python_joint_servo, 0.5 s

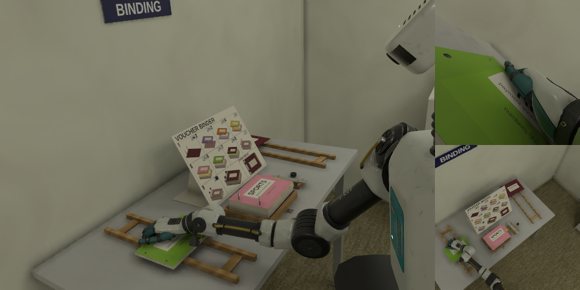R joints 34 18 63 35 -26 -23, 695 -381 -20, 52 -3 -86, 86 5 52, 0, tips 59 99 79, 22 60 90, 5 61 95, -12 56 90, -30 54 79. Torso joints 282. Base. Camera 232 536 696, 23 -91 -36, -97 -21 -9
arm.servo_j([0.591, 0.316, 1.096, 0.604, -0.457, -0.409])
arm.gripper.move(0.000)
arm.move_thumb(0.059, 0.099, 0.079)
arm.move_index(0.022, 0.060, 0.090)
arm.move_middle(0.005, 0.061, 0.095)
arm.move_ring(-0.012, 0.056, 0.090)
arm.move_little(-0.030, 0.054, 0.079)
torso.move(0.282)
base.move(0.000, 0.000, 0.000)

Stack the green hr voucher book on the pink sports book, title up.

arm.servo_j([0.581, 0.319, 1.114, 0.620, -0.463, -0.279])
arm.move_thumb(0.056, 0.100, 0.078)
arm.move_index(0.022, 0.056, 0.086)
arm.move_middle(0.005, 0.057, 0.090)
arm.move_ring(-0.012, 0.054, 0.087)
arm.move_little(-0.030, 0.053, 0.077)
